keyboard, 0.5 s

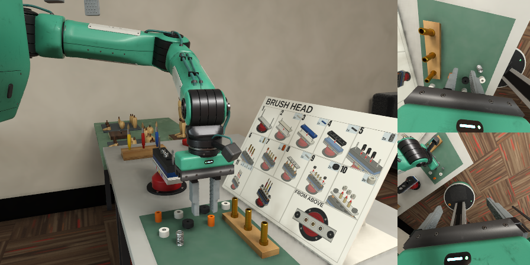R -162 -72 444, 0 100 0, -4 0 -100, 110. L 10 305 598, 0 100 0, -94 0 -35, 29. Base. Camera 381, 0 24 97, 100 1 0

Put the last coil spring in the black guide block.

L> a45 f11 s12
